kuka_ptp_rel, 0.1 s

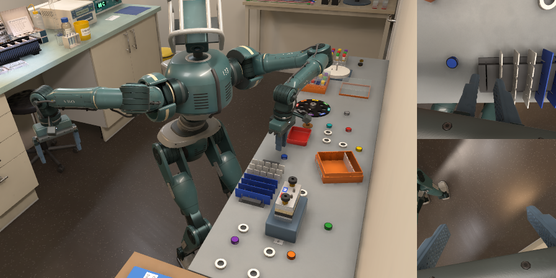R joints 121 27 69 110 62 86 40, 57 -589 192, 0 0 -100, 0 -100 0, 110. L joints 108 32 -102 109 104 -84 91, 407 94 112, -1 1 -100, 28 -96 -1, 22. Torso joints 344. Base. Camera 1226 -757 915, -70 46 -55, 57 82 -5

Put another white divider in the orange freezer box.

R: PTP_REL {A1 0.01, A2 0.01, A3 0.00, A4 0.06, A5 0.02, A6 -0.03, A7 -0.06}
L: PTP_REL {A1 0.67, A2 -1.75, A3 -0.46, A4 1.36, A5 0.35, A6 1.70, A7 6.63}
